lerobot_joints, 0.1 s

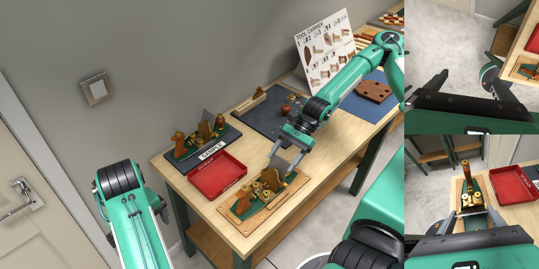R joints 110 41 -108 131 -82 27 1, 426 21 117, 6 76 -65, 100 -7 0, 73. L joints 161 73 -139 98 110 -108 20, 463 528 260, 0 0 -100, 0 -100 0, 110. Torso joints 509. Base. Camera 90 627 894, 56 -46 -69, -69 -72 -9
{"right_j1.pos": 110.5, "right_j2.pos": 40.8, "right_j3.pos": -108.0, "right_j4.pos": 130.6, "right_j5.pos": -82.4, "right_j6.pos": 27.1, "right_j7.pos": 1.4, "right_grip.pos": 66, "left_j1.pos": 161.3, "left_j2.pos": 73.1, "left_j3.pos": -138.6, "left_j4.pos": 98.1, "left_j5.pos": 110.0, "left_j6.pos": -108.4, "left_j7.pos": 20.1, "left_grip.pos": 100, "t1.pos": 508.8, "forward.pos": 0.0, "left.pos": 0.0, "turn_left.pos": 0.0}

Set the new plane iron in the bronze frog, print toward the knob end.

{"right_j1.pos": 110.3, "right_j2.pos": 40.9, "right_j3.pos": -108.0, "right_j4.pos": 130.6, "right_j5.pos": -82.4, "right_j6.pos": 27.0, "right_j7.pos": 1.3, "right_grip.pos": 57, "left_j1.pos": 161.3, "left_j2.pos": 73.0, "left_j3.pos": -138.6, "left_j4.pos": 98.1, "left_j5.pos": 110.0, "left_j6.pos": -108.4, "left_j7.pos": 20.1, "left_grip.pos": 100, "t1.pos": 508.8, "forward.pos": 0.0, "left.pos": 0.0, "turn_left.pos": 0.0}
